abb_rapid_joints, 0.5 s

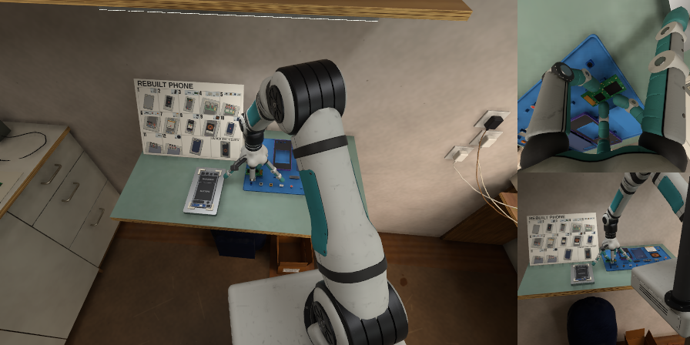R joints -9 44 97 -1 39 24, 614 87 30, 0 -1 -100, 97 -26 0, 30, tips 0 -23 132, 106 -34 136, 13 19 132, -13 19 133, -108 -35 133. Torso joints 818. Base. Camera 17 174 817, 60 -11 -80, -17 -99 0
MoveAbsJ [-9.0,44.0,97.0,-0.5,38.9,24.4], vmax, fine, tool0;
g_MoveTo 29.7;
Set_thumb [0.0,-22.7,132.4];
Set_index [105.5,-34.3,135.7];
Set_middle [13.3,18.7,132.4];
Set_ring [-13.2,18.7,132.6];
Set_little [-108.3,-35.4,133.4];
Set_torso [818.4];
Set_base [0.0,0.0,0.0];

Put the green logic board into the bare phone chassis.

MoveAbsJ [-18.8,45.5,91.2,0.0,43.1,34.3], vmax, fine, tool0;
g_MoveTo 27.6;
Set_thumb [0.0,-21.7,131.7];
Set_index [108.4,-35.2,133.1];
Set_middle [12.9,18.0,131.7];
Set_ring [-12.7,18.0,132.0];
Set_little [-108.7,-35.6,133.2];
Set_base [0.1,-0.1,0.0];
